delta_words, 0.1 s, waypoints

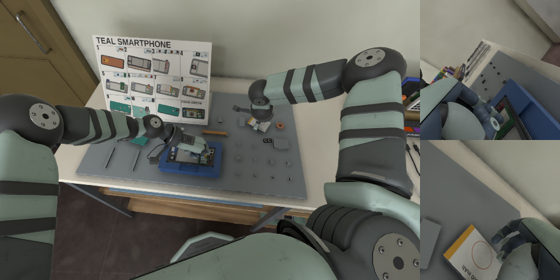R 202 599 468, 0 100 0, 58 0 82, 38, tips 13 5 96, 13 74 96, 5 37 62, -8 34 56. L -27 573 292, 28 96 -3, -95 29 12, 0, tips 18 -37 67, 15 -40 104, 5 -36 63, -8 -34 56. Base. Head -18 57. Camera 630, 0 84 54, 100 0 0

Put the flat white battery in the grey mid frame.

R left 2 down 7 away 2 tipaway 0 open 1t500500500i499500500m500499501r500500500 L left 2 down 15 tipleft 1t500500500i500499500m500500500r500500500 E501500
